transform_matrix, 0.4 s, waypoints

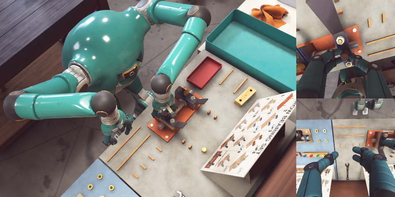R 404 -306 260, 0 0 -100, 0 100 0, 35, tips 0 -27 145, 12 25 146, -12 25 146. L 426 -90 106, 0 0 -100, -40 -92 0, 11, tips 0 15 145, 12 -15 146, -12 -11 146. Base. Camera 816 -483 1209, -39 32 -86, 76 64 -11
right matrix: -1.000 0.000 0.000 0.404 0.000 1.000 0.000 -0.306 0.000 0.000 -1.000 0.260; gripper: 0.035; thumb: 0.000 -0.027 0.145; index: 0.012 0.025 0.146; middle: -0.012 0.025 0.146
left matrix: 0.919 -0.395 0.000 0.426 -0.395 -0.919 0.002 -0.090 -0.001 -0.002 -1.000 0.106; gripper: 0.011; thumb: 0.000 0.015 0.145; index: 0.012 -0.015 0.146; middle: -0.012 -0.011 0.146
base: 0.000 0.000 0.000

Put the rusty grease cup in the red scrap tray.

right matrix: -1.000 0.000 0.001 0.404 0.000 1.000 0.000 -0.306 -0.001 0.000 -1.000 0.260
left matrix: 0.919 -0.395 0.000 0.426 -0.395 -0.919 0.002 -0.090 -0.001 -0.002 -1.000 0.112; gripper: 0.000; thumb: 0.000 -0.001 0.138; index: 0.012 -0.001 0.141; middle: -0.012 0.000 0.141
base: -0.001 0.000 0.000
